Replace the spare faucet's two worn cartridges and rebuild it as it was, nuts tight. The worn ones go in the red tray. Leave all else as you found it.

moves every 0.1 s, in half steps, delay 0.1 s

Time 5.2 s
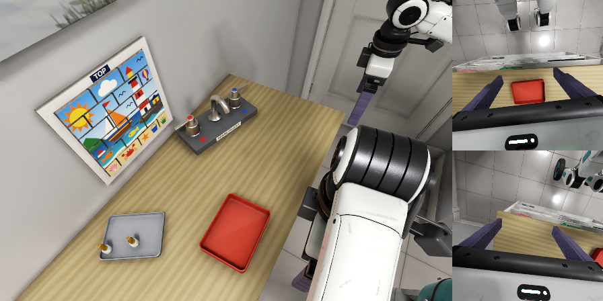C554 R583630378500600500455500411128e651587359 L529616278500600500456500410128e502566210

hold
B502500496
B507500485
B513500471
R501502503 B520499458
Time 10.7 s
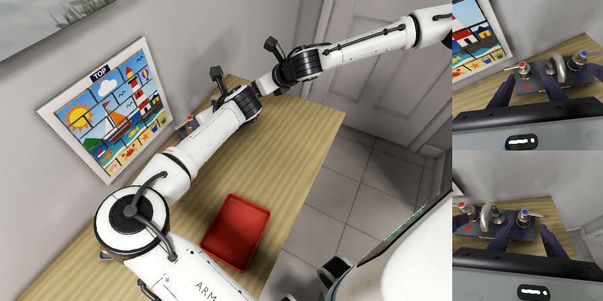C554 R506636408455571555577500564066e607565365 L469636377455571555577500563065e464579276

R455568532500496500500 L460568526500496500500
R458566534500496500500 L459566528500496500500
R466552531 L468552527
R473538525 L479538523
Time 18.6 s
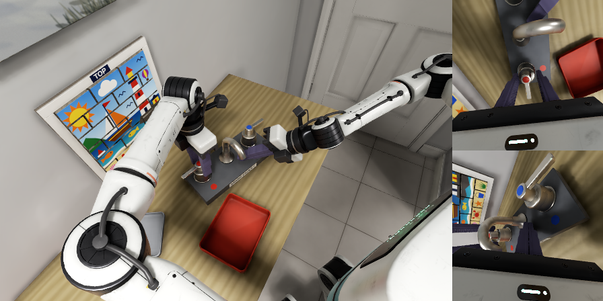C554 R498656355422559519561579502000e618599371 L471646340500600500566500425044e458577267

hold
hold
hold
L496504505
L493506506
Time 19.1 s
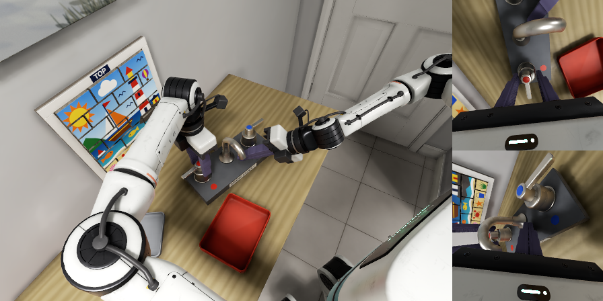C554 R498656355422559519560580502000e618600371 L471646340500600500566501425044e458577267

L493506506
hold
hold
L497504503500500500460
L497504503500500500460
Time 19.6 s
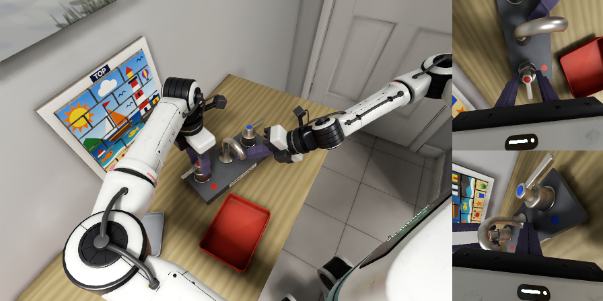C554 R498656355422559519560580502000e618600371 L470647341500600500566501425044e458577267

L495502502498500499460
L494502504498500499460
L497504503498500499490
L497504503501500498490
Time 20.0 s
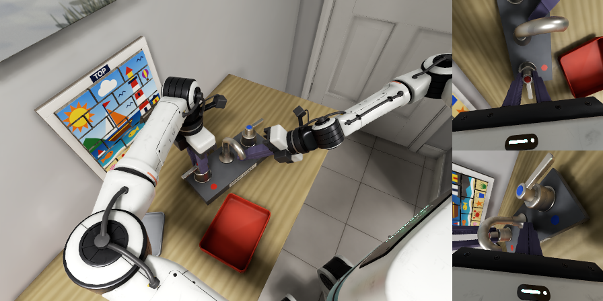C554 R498656355422559519560580502000e618599371 L470647341499600500566500425025e458577267

L497502503501500498490
L497494503
L497482503
L497470503
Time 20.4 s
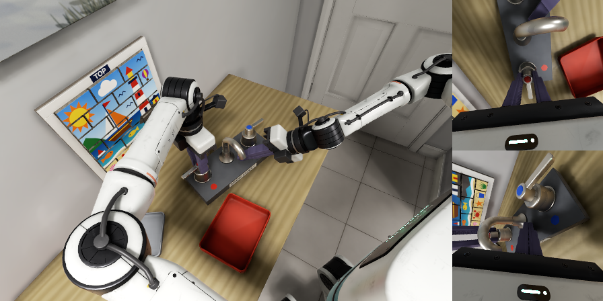C554 R498656355422559519561580502000e618599371 L470646341500600500566500425025e458576267

L497466503
L497466503
L497468503
L491458500
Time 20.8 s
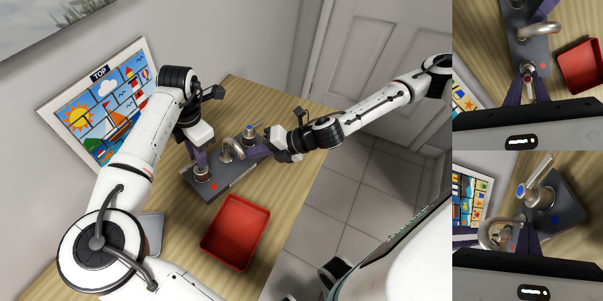C554 R498656355422559519561580502000e618599371 L470638341500600501566501425025e459573267

L483450499502500496500
R502540501 L461472489506500492500
R503524499 L438508477510500487500
R508494497 L424544470514500484500e461532434
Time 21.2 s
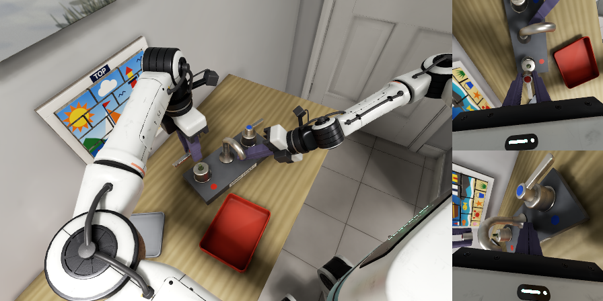C554 R498656355422560518561579501000e618598371 L464630339504600504566500425025e455572260

R515464496 L422568469514500484500e466540434
R525438494 L437590474512500488500
R531436494 L456606480509500491500
R522454499497502497500 L474602489504500495500
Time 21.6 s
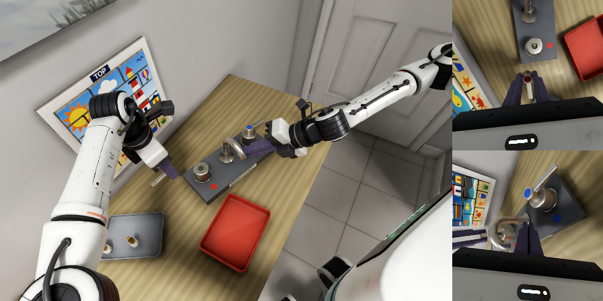C554 R502647354424563518564577500002e622590371 L449646333515598513566500425025e449583249

R508472506491506491500 L489584495503500499500
R503484519480514480500 L498560499
R502490529470522469500 L500538500500500500516
R502492536463532459500 L500518500
